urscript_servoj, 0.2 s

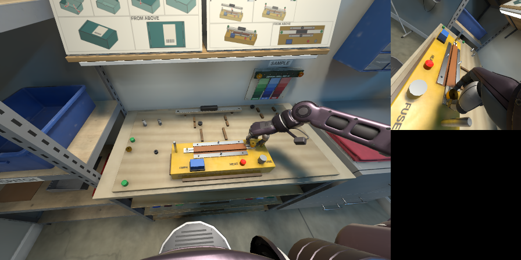R joints 102 77 -114 107 119 -52 -54, 422 -264 107, 0 0 -100, 33 94 0, 11, tips 13 23 104, 13 55 105, 6 38 53, -9 36 47, -18 35 43. Torso joints 684. Base. Camera 129 -8 542, 66 -4 -75, -7 -100 0
servoj([1.7758, 1.3453, -1.9852, 1.8649, 2.0762, -0.9077, -0.9509])
rq_move(222)
set_thumb([0.013, 0.023, 0.104])
set_index([0.013, 0.055, 0.105])
set_middle([0.006, 0.038, 0.053])
set_ring([-0.009, 0.036, 0.047])
set_little([-0.018, 0.035, 0.043])
set_torso([0.684])
set_base([0.000, 0.000, 0.0000])

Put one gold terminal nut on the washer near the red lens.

servoj([1.7761, 1.3443, -1.9846, 1.8634, 2.0768, -0.9087, -0.9507])
rq_move(255)
set_thumb([0.014, 0.024, 0.103])
set_index([0.014, 0.054, 0.104])
set_middle([0.006, 0.038, 0.054])
set_ring([-0.009, 0.036, 0.048])
set_little([-0.018, 0.034, 0.043])
